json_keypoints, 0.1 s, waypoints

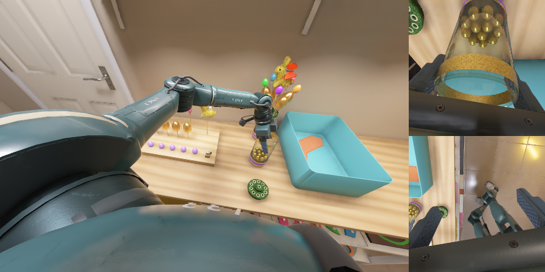R 409 -377 484, -1 0 -100, -70 -72 1, 110. L 588 65 146, 8 -40 -91, 99 16 1, 86. Base. Head 37 46. Camera 94 49 609, 56 42 -72, 60 -80 0
{"right": {"points": [410.1, -377.2, 604.4, 454.6, -330.9, 484.0, 364.0, -424.0, 484.8]}, "left": {"points": [578.5, 113.4, 255.1, 640.1, 73.5, 146.3, 535.4, 56.0, 145.2]}, "base": [0.0, 0.0, 0.000], "head": [0.647, 0.801]}

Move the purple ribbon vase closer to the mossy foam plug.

{"right": {"points": [410.7, -377.1, 603.8, 455.2, -330.1, 483.7, 365.1, -423.8, 484.0]}, "left": {"points": [579.2, 113.9, 269.9, 636.1, 72.9, 160.9, 539.4, 56.7, 160.6]}, "base": [-0.1, -0.1, 0.000], "head": [0.636, 0.801]}
